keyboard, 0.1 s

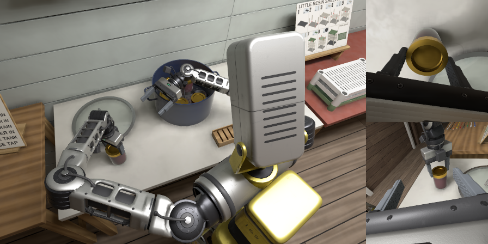R -116 679 572, -67 24 -70, -72 0 69, 96. L -284 825 453, 0 100 0, -90 0 44, 73. Base. Camera 931, 1 81 58, 100 -2 0

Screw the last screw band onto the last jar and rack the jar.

L> s1 e9 x9
